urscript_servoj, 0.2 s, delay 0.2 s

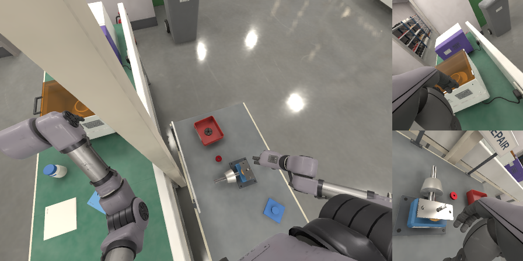R joints -64 54 121 9 -21 2, 186 -415 152, 5 -28 -96, 74 65 -15, 55, tips 15 12 124, 24 82 125, 5 82 125, -11 40 66, -27 37 59. L joints 37 -10 99 -10 -99 -2, 608 214 428, 0 0 -100, -100 0 0, 96, tips 15 12 123, 26 -105 124, 5 -106 125, -16 -106 122, -40 -102 103. Torso joints 675. Base. Head -30 66. Camera 212 -30 945, 35 -20 -91, -50 -87 0
servoj([-1.1101, 0.9438, 2.1038, 0.1550, -0.3680, 0.0263]) # right
rq_move(110) # right
set_thumb([0.015, 0.012, 0.124]) # right
set_index([0.024, 0.082, 0.125]) # right
set_middle([0.005, 0.082, 0.125]) # right
set_ring([-0.011, 0.040, 0.066]) # right
set_little([-0.027, 0.037, 0.059]) # right
servoj([0.6419, -0.1727, 1.7290, -0.1734, -1.7226, -0.0266]) # left
rq_move(0) # left
set_thumb([0.015, 0.012, 0.123]) # left
set_index([0.026, -0.105, 0.124]) # left
set_middle([0.005, -0.106, 0.125]) # left
set_ring([-0.016, -0.106, 0.122]) # left
set_little([-0.040, -0.102, 0.103]) # left
set_torso([0.675])
set_base([0.000, 0.000, 0.0000])
set_head([-0.5236, 1.1521])

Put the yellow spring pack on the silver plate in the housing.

servoj([-1.0839, 0.7915, 1.9633, -0.4318, -0.4018, 0.5319]) # right
set_ring([-0.012, 0.040, 0.065]) # right
set_little([-0.027, 0.038, 0.059]) # right
servoj([0.6421, -0.1733, 1.7286, -0.1749, -1.7223, -0.0272]) # left
set_base([0.000, 0.000, 0.0003])
set_head([-0.5229, 1.1506])
